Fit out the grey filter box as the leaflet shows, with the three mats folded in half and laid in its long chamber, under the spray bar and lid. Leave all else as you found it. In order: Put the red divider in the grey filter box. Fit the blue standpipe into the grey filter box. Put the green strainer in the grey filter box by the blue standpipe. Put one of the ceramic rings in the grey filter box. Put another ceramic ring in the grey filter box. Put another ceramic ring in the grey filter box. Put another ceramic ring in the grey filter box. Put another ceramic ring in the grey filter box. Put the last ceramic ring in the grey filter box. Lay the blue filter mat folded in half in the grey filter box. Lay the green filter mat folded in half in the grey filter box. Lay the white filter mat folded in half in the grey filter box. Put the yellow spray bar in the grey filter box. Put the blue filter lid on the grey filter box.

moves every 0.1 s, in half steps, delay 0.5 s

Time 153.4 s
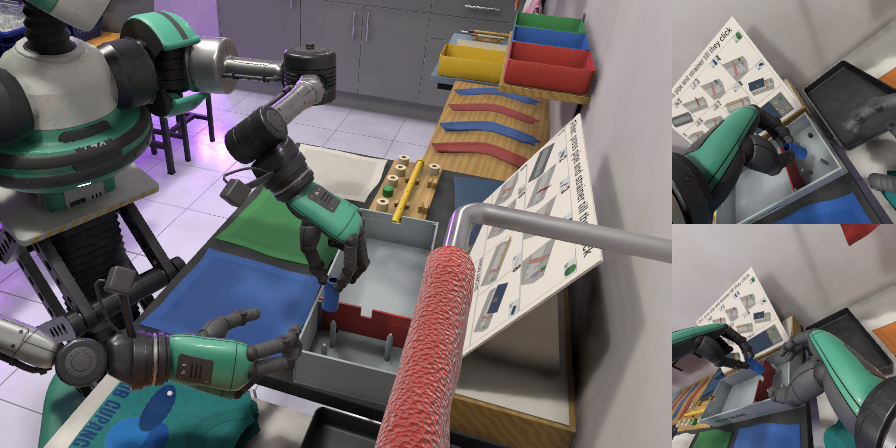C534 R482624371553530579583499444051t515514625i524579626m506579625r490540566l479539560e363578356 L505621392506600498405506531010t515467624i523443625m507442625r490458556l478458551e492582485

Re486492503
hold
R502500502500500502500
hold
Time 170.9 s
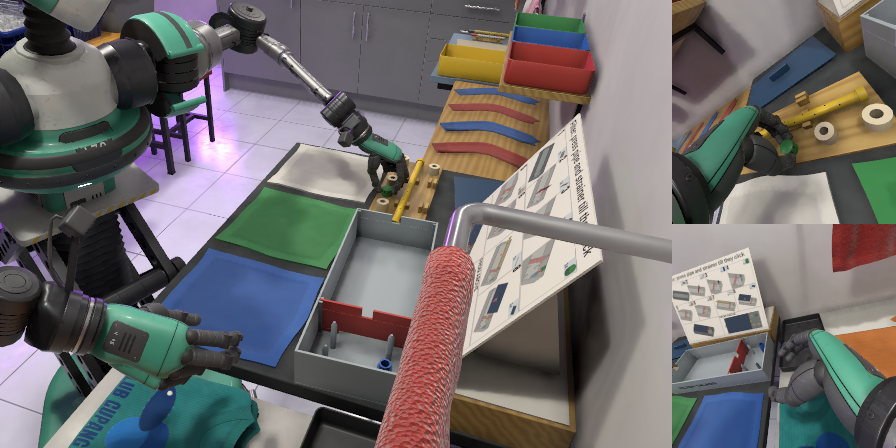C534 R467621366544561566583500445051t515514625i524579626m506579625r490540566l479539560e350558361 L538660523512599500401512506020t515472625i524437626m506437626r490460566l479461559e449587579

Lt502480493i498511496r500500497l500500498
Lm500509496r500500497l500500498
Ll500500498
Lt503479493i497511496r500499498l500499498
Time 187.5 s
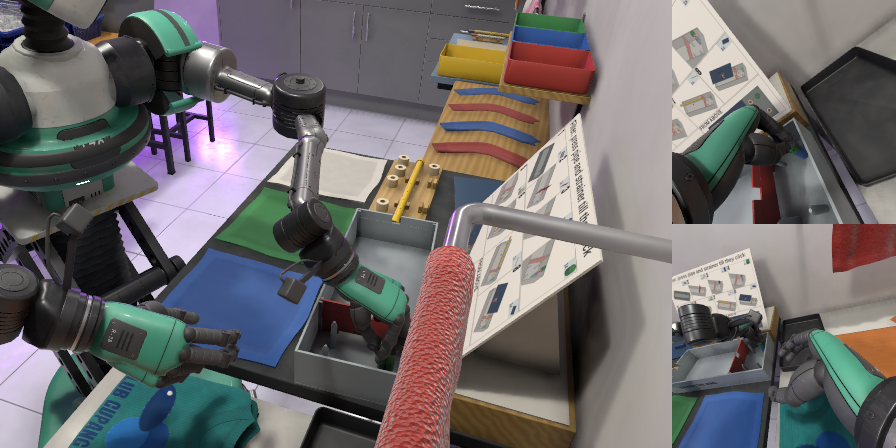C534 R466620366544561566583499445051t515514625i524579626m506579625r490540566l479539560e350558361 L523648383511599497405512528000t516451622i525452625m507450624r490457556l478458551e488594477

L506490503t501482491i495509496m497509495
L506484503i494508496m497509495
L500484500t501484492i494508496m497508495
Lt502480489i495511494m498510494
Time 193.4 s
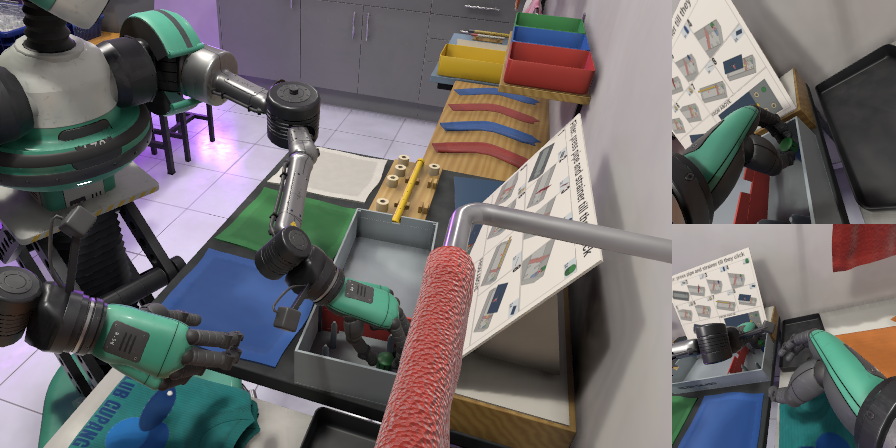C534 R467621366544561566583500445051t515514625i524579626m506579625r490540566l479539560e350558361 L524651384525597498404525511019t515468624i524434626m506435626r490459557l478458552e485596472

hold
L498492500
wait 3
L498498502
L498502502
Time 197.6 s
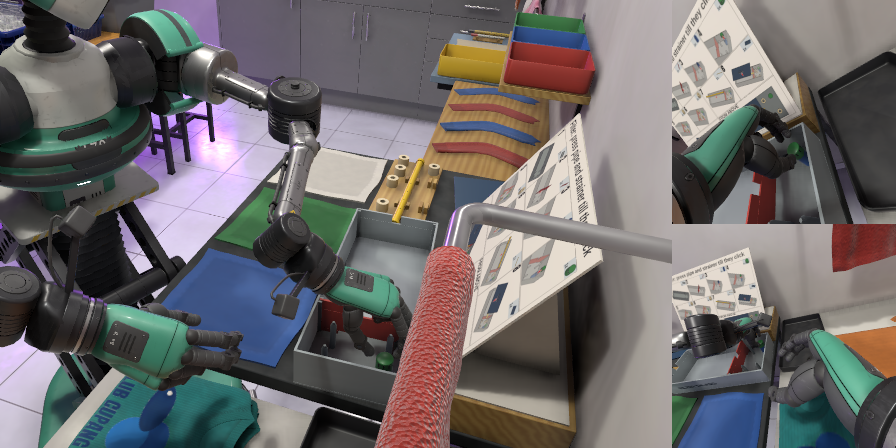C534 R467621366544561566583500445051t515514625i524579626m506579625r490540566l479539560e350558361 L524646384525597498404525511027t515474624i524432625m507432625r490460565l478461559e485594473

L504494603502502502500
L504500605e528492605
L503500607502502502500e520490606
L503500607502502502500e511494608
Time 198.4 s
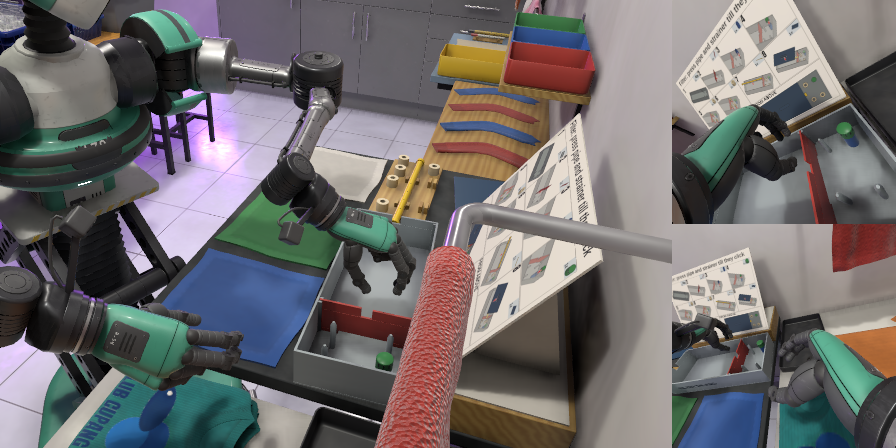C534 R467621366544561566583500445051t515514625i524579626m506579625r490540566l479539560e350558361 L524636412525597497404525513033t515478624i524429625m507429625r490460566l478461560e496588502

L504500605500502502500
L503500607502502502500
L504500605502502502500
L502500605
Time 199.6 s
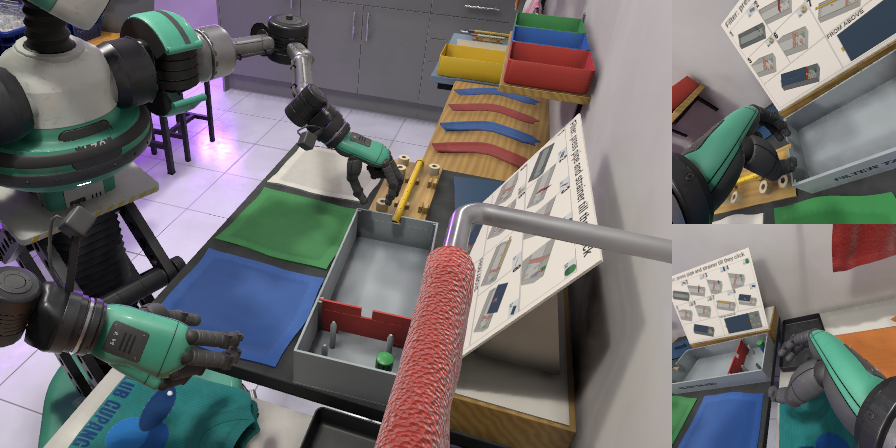C534 R467621366544561566584500445051t515514625i524579626m506579625r490540566l479539560e350558361 L526636474522597496404522517033t515478624i524429625m507429625r490460566l478461560e476588561

L501544510
L500520500
hold
hold
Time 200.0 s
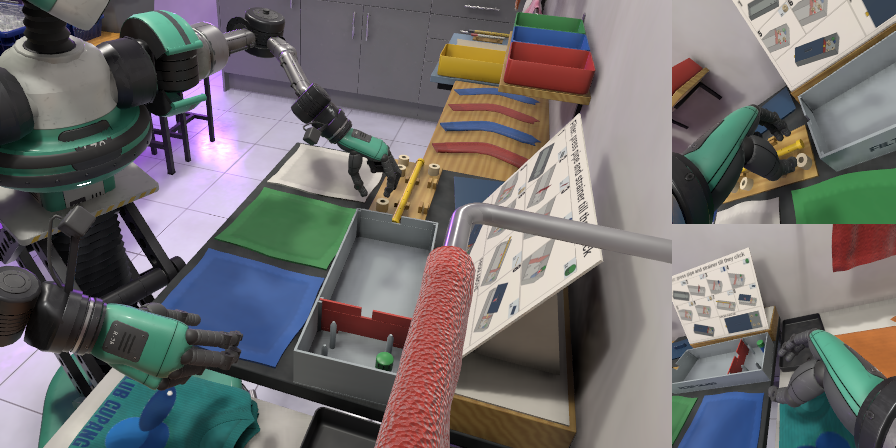C534 R466621366544561566583500445051t515514625i524579626m506579625r490540566l479539560e350558361 L527644490521598496404522518033t515478624i524429625m507429625r490460566l478461560e461588574

hold
hold
hold
L502498500
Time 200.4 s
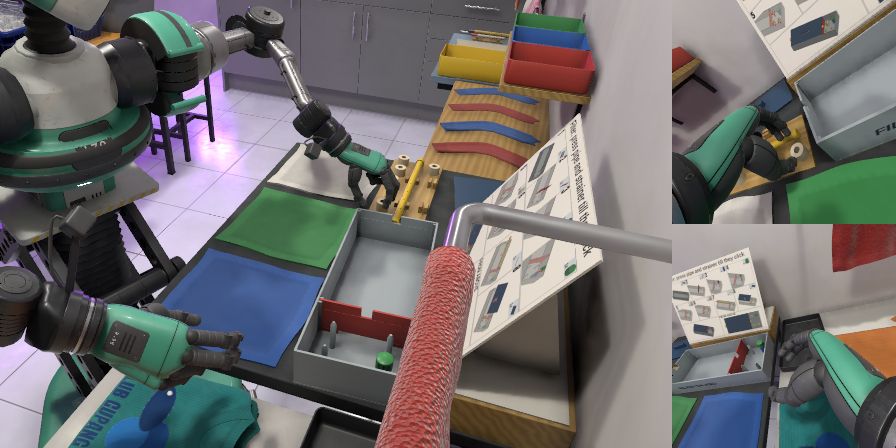C534 R467621366544561566583500445051t515514625i524579626m506579625r490540566l479539560e350558361 L527652492521598497404522518033t515478624i524429625m507429625r490460566l478461560e460587574

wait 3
L500502498
L500506498
L500510498
L502512498
L502512498
L502512500
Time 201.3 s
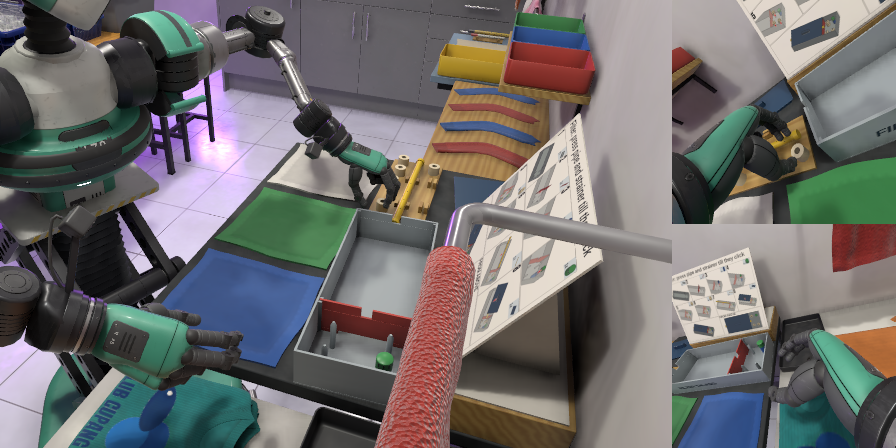C534 R467621366544561566583500445051t515514625i524579626m506579625r490540566l479539560e350558361 L528651492521598497404522517033t515478624i524429625m507429625r490460566l478461560e460587574

L500510500
L500510500
L500512500
L500512500
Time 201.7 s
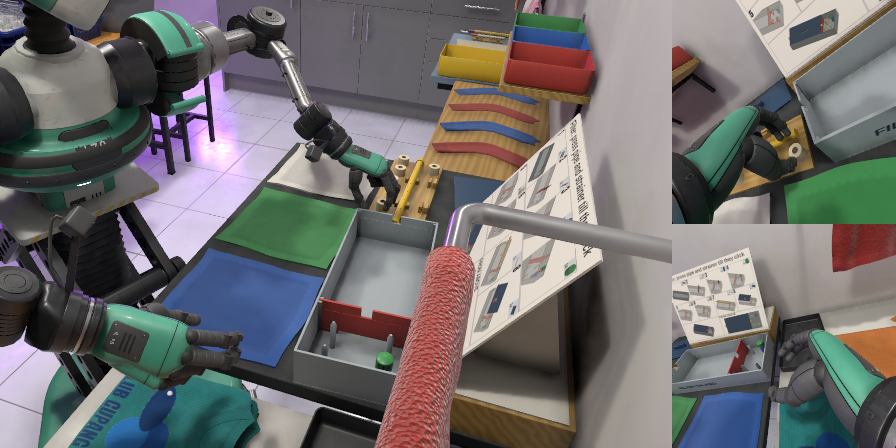C534 R467621366544561566583500445051t515514625i524579626m506579625r490540566l479539560e350558361 L528653492521598497404522517033t515478624i524429625m507429625r490460566l478461560e462588573

L498512500
L498512500
L500512500
L500508500
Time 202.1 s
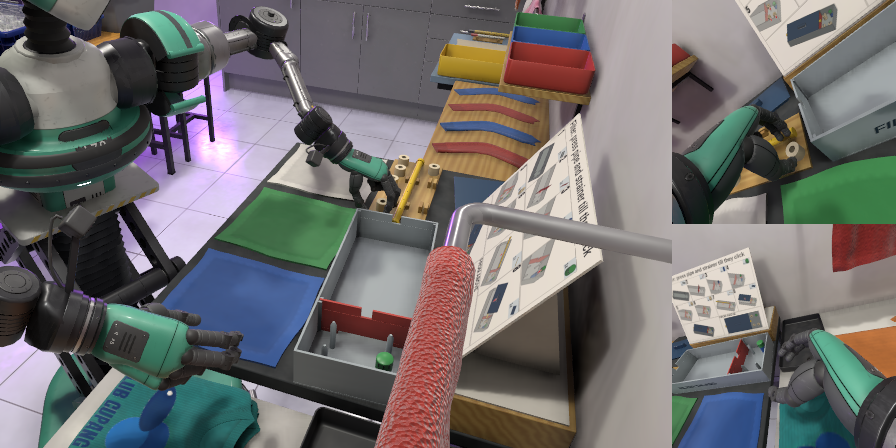C534 R467621366544561566583500445051t515514625i524579626m506579625r490540566l479539560e350558361 L528655492521598497404522517033t515478624i524429625m507429625r490460566l478461560e462588573

hold
hold
hold
Lt500494500i500504500m500505500
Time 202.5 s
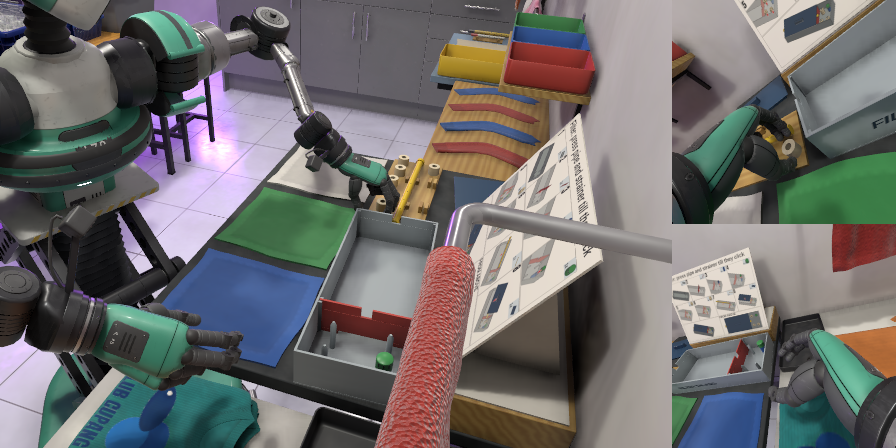C534 R467621366544561566583500445051t515514625i524579626m506579625r490540566l479539560e350558361 L528659492521598497404522517033t515478624i524429625m507429625r490460566l478461560e463588572

hold
Li500504500m500505500
Lt500496500i500504500m500505500
Lt500501500i500504500m499500500
Li500504500m500499500
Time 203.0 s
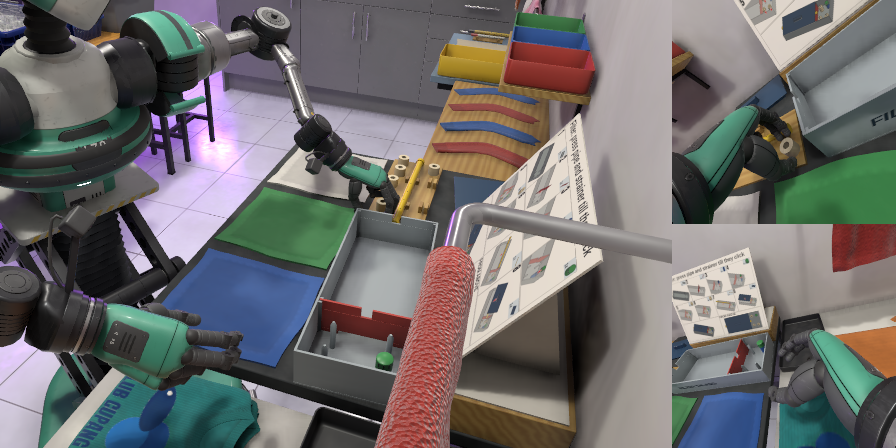C534 R467621366544561566583500445051t515514625i524579626m506579625r490540566l479539560e350558361 L528659492521598497404522517031t515476624i524430625m507430625r490460566l478461560e464588572

Lt501496499i500501500m500503499
Lt501488497i499502499m500506498r500500498l501500498
Lr500500497
Lt501488497i499504498m500506498r500500497l501499497
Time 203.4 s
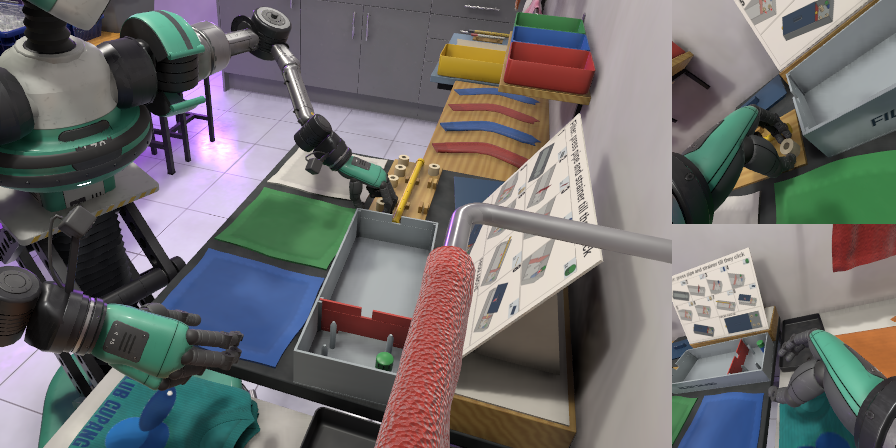C534 R467621366544561566583500445051t515514625i524579626m506579625r490540566l479539560e350558361 L528659492521598497404522517023t515473625i524435625m506434626r490460566l478461560e463588572

Lt501488497i500505499r500500497
Lm500507498r500500497l501500498
Lr500500497l500500498
Lt501488497r500500497l500500498
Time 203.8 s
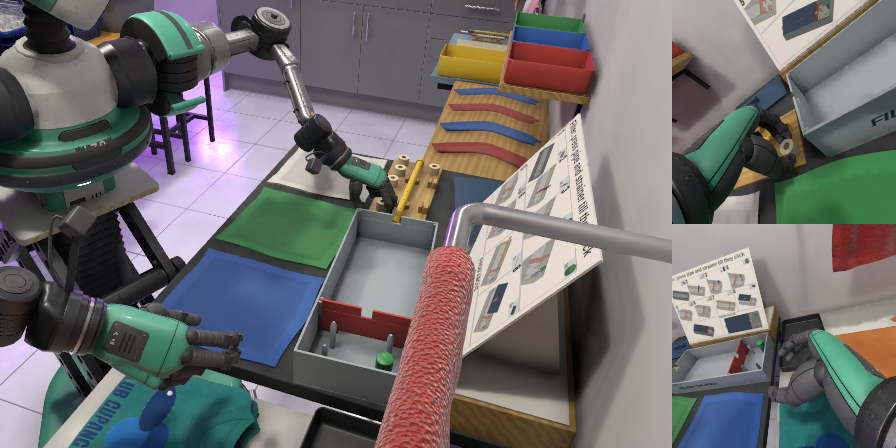C534 R467621366544561566583500445051t515514625i524579626m506579625r490540566l479539560e350558361 L528659492521598497404522517021t515472624i523435625m506435625r490460565l479461559e463588572

Li499505498m499507497l500500498
Lt501487496r500499497l500499498
Lt501486496l500499498
Ll500499498
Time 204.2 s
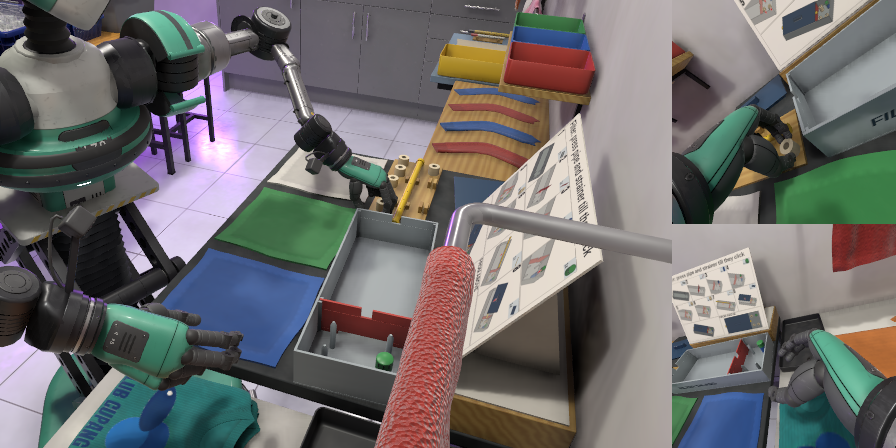C534 R467621366544561566583500445051t515514625i524579626m506579625r490540566l479539560e350558361 L528659492521598497404522517020t515471624i524436625m507435625r490460560l479460555e463588572

Li499505499m500507497r500499499
Lm500508497l500499499
Lt500485496i499506499r500499499
L500490500r499499499
L500472500i499506498
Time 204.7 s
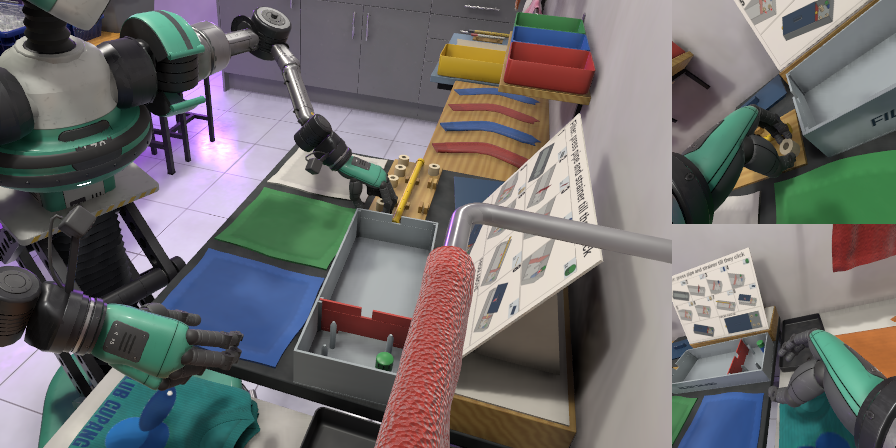C534 R467621366544561566583500445051t515514625i524579626m506579625r490540566l479539560e350558361 L528659492521598497404522517020t515471624i524436625m506436625r490459557l478459552e463588572

L502444500t501484495
L502418500i499506498
L501408492
L500416480502502500500
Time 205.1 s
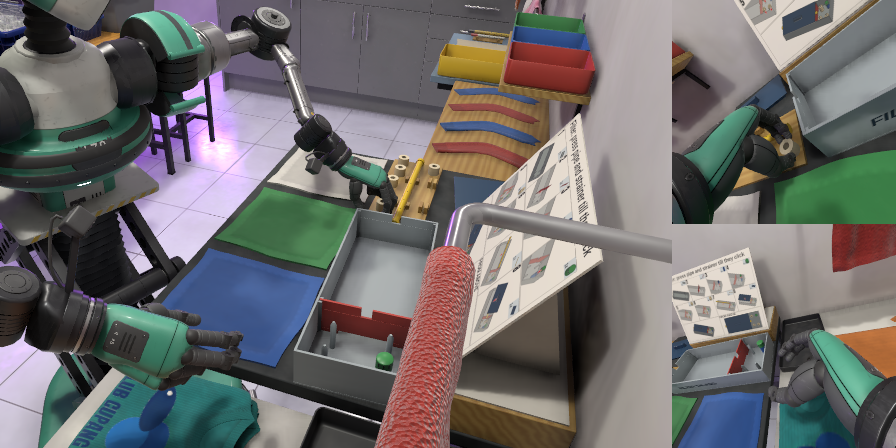C534 R467621366544561566583500445051t515514625i524579626m506579625r490540566l479539560e350558361 L528659492521598497404522517020t515471624i524436625m506436625r490458556l478458551e463588572

L500438458
L501464432500502500500
L501484410500502500500
L500494400
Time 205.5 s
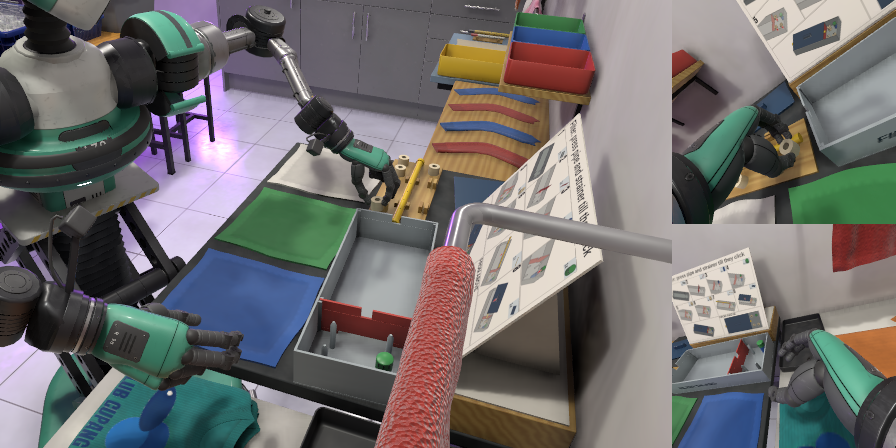C534 R467621366544561566583500445051t515514625i524579626m506579625r490540566l479539560e350558361 L528647492522598497404522517020t515471624i524436625m506436625r489457556l478458551e461587574

L498498397500502500500
L498498397500504500500e573500415
L498498397500504500500e565494410
L498496397
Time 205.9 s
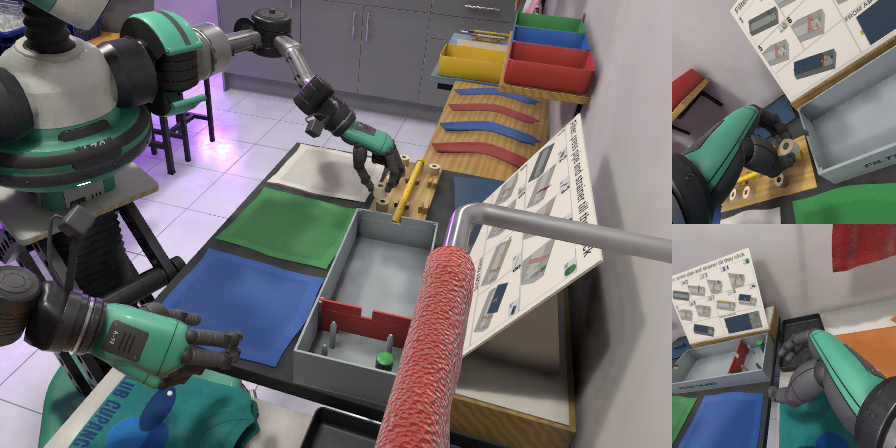C534 R466621366544561566583500445051t515514625i524579626m506579625r490540566l479539560e350558361 L528636481521598497404522519020t515471624i524436625m506436625r489457556l478458551e466587570

L498500397500504500500
L500498396
L500498398
L498498397500502500500
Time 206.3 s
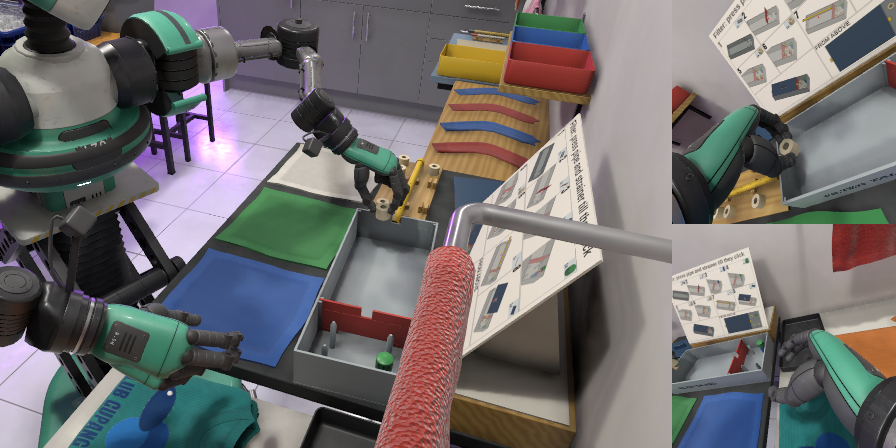C534 R467620366544561566583499445051t515514625i524579626m506579625r490540566l479539560e350558361 L528635458521598497405521521020t515471624i524436625m506436625r489457556l478458551e485587550

L498498397500504500500e518496401
L498498397e510496400
L500496398498504498500e504498404
L498498397e496502401
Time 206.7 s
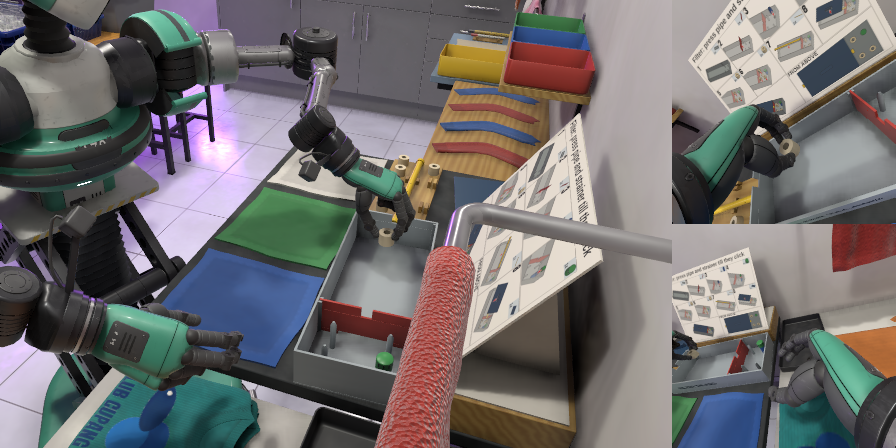C534 R467621366544561566583500445051t515514625i524579626m506579625r490540566l479539560e350558361 L528635439520598497405521523020t515471624i524436625m506436625r489457556l478458551e493587535

L499508405e491506409
L500520418498502500500e488510420
L500536440
L500542464
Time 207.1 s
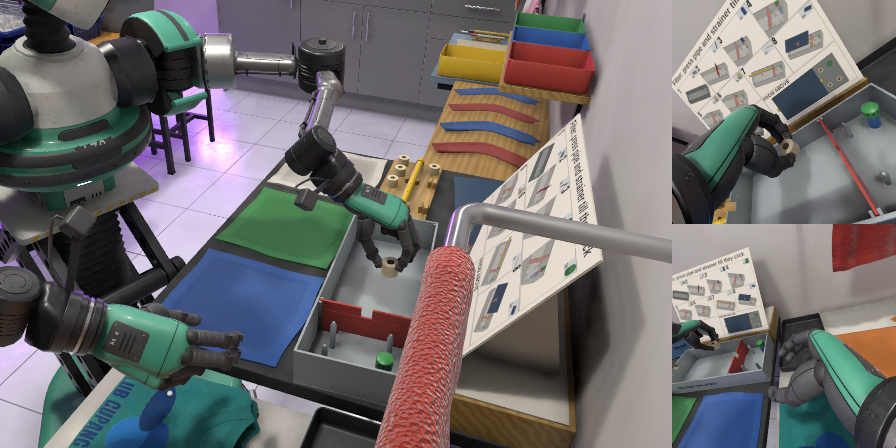C534 R467621366544561566583500445051t515514625i524579626m506579625r490540566l479539560e351558361 L528635418520598497405520524020t515471624i524436625m506436625r489457556l478458551e496587514

L500536484
L500520496
hold
hold
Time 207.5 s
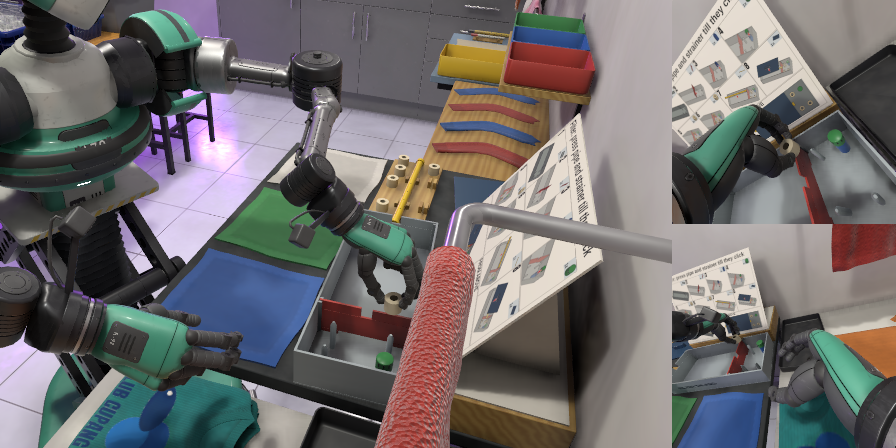C534 R467621366544561566583500445051t515514625i524579626m506579625r490540566l479539560e350558361 L528639398520598496406520526020t515471624i524436625m506436625r489457556l478458551e494589492

hold
L500500502
L500506502
L500510500
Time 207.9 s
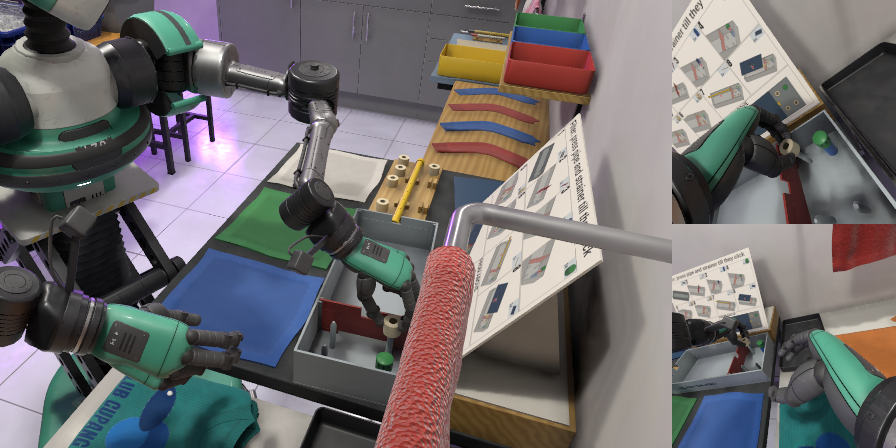C534 R467621366544561566583500445051t515514625i524579626m506579625r490540566l479539560e350558361 L528644396520598496406521526020t515471624i524436625m506436625r489457556l478458551e493591490

L500512500
L500510500
L500512502
L500512502
L498512502
L498512500
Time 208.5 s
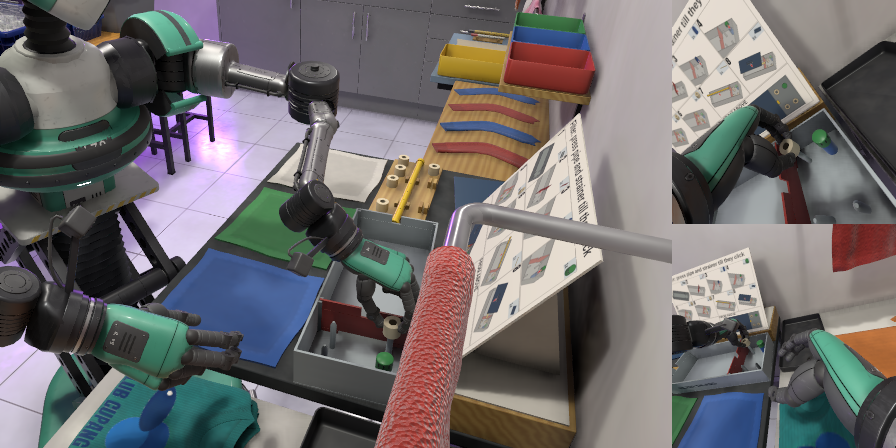C534 R467621366544561566583500445051t515514625i524579626m506579625r490540566l479539560e350558361 L528645396520598495406521526020t515471624i524436625m506436625r489457556l478458551e493592490

L500512500
L500510500
L500510500
L500498500
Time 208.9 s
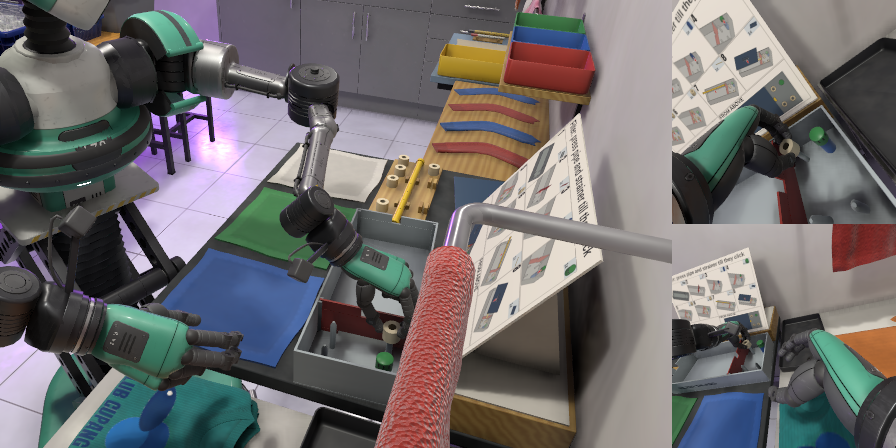C534 R467621366544561566583500445051t515514625i524579626m506579625r490540566l479539560e350558361 L528648396520598495406521526020t515471624i524436625m506436625r489457556l478458551e493593490

Lt500484495
hold
hold
hold
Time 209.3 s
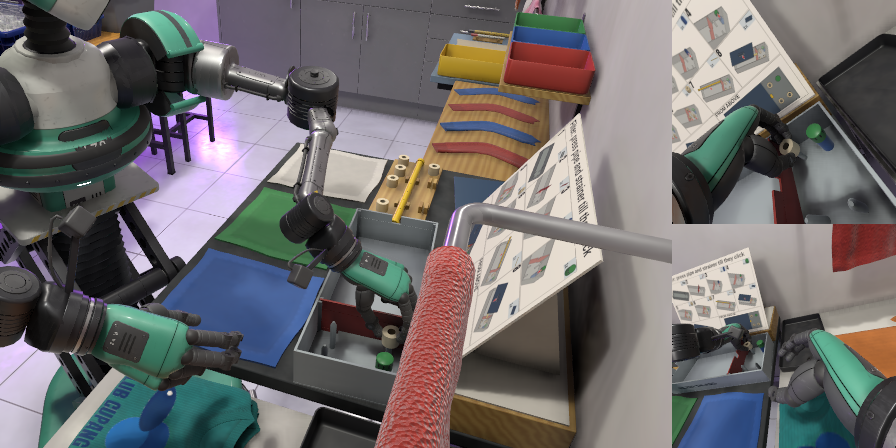C534 R467621366544561566583500445051t515514625i524579626m506579625r490540566l479539560e350558361 L528650396520598495406521526020t515471624i524436625m506436625r489457556l478458551e493594489

hold
Lt500487497i499505499m500507498
Lt500495499i500502499m500503499
Lt500501500i500499500m500499500
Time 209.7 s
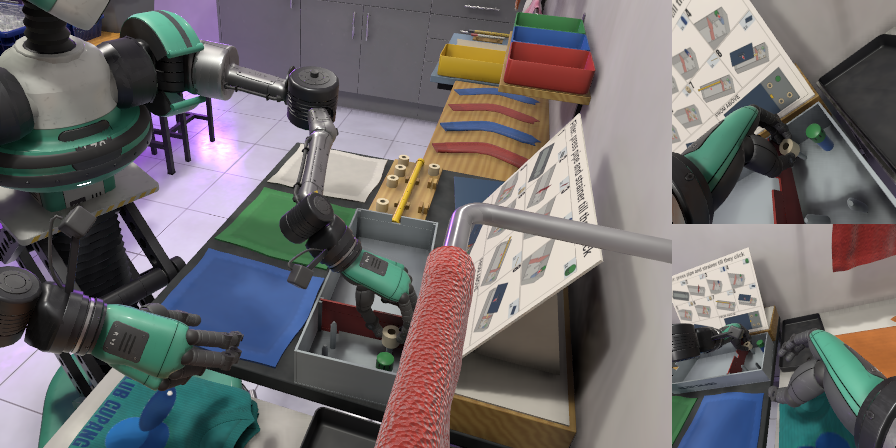C534 R467621366544561566583500445051t515514625i524579626m506579625r490540566l479539560e350558361 L528650396520598495406521526020t514471624i524437625m506436625r489457556l478458551e493594489

hold
Lt500501500i500498500m500498500
Lt500502500i500497500m500498500
Lt500503500i500497500m500497500
Lm500496500
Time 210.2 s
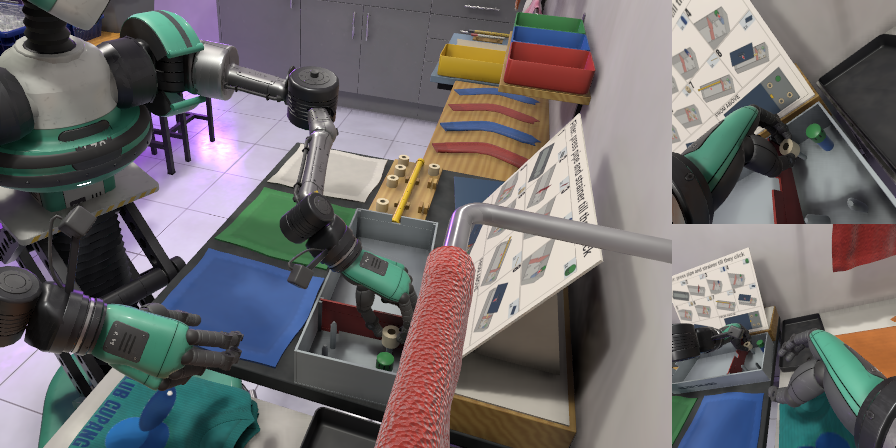C534 R467621366544561566583500445051t515514625i524579626m506579625r490540566l479539560e350558361 L528650396520598495406521526022t514472624i524436625m506435625r489457556l478458551e493594489

Lt500501500
hold
Lm500498500
hold
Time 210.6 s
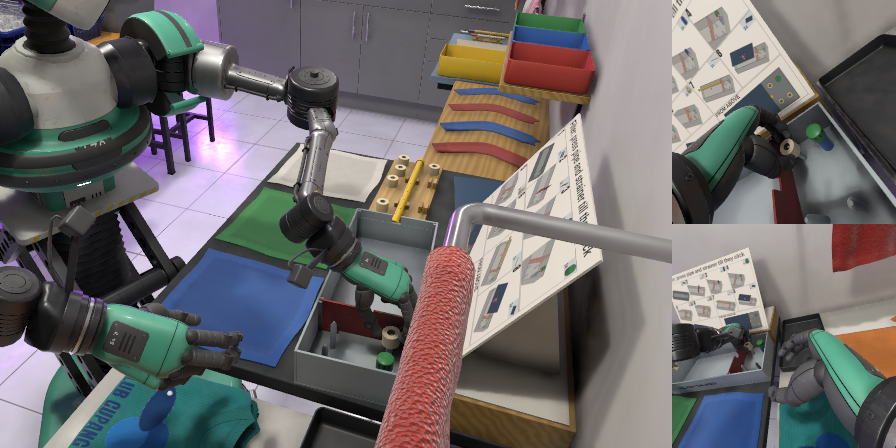C534 R467621366544561566583500445051t515514625i524579626m506579625r490540566l479539560e350558361 L528650396520598495406521526027t514475624i524433625m506433625r489457556l478458551e493594489

hold
L500498500
L500492500
L500480500
L500468500m500500501r500501502l500501501
L498474500t501500500i500499500r501503503l501502505
L498488500m500501500r500502506l500501503
Lr500501504l501502503
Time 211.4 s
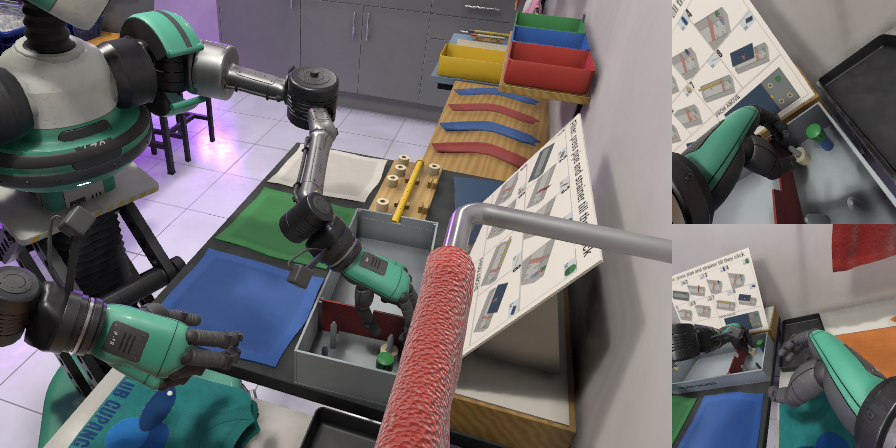C534 R467621366544561566583500445051t515514625i524579626m506579625r490540566l479539560e350558361 L528649396520598495406521526030t514476624i524432625m506430625r489457556l478458551e493594489

Ll501502503
L500498502t500502500i500498500m500499500r500500502
L500482504r500500502
L501464508r500500502l500500502
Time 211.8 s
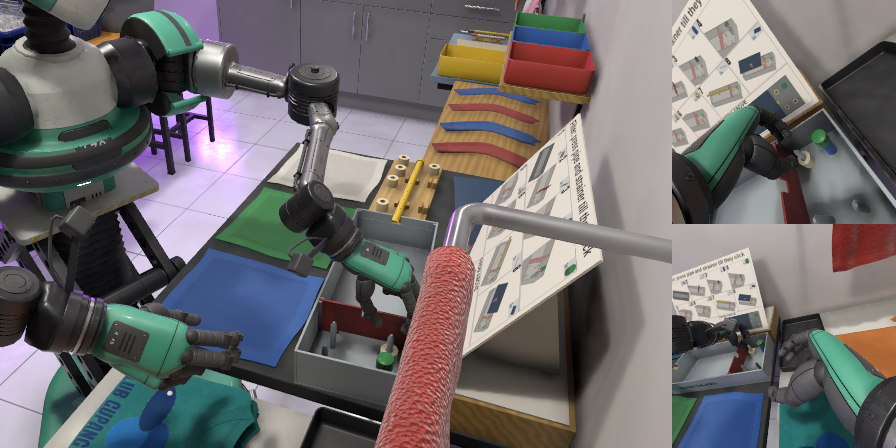C534 R467621366544561566583500445051t515514625i524579626m506579625r490540566l479539560e350558361 L528645396520598495406521526030t514476624i524431625m506429626r490460559l478460554e493592490

L501454526502500502500r500500502
L503456551501500506500r500500502
L504470577503500508500l501499501e515480574
L504486597503500510500e511486590
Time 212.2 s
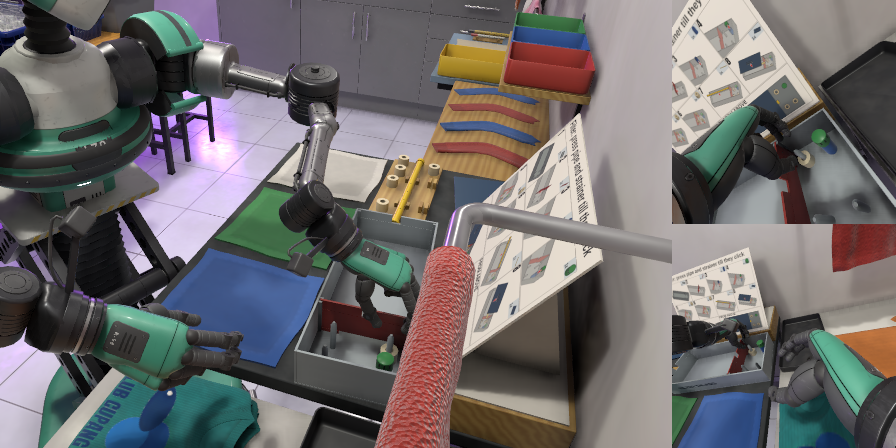C534 R467621366544561566583500445051t515514625i524579626m506579625r490540566l479539560e350558361 L528644396520598495406521526032t515477624i524430625m506429625r490460563l479462557e493592490

L505498607503500512500e506492601
L505498609503498512500
L505502609503498512500
L505498607503498512500
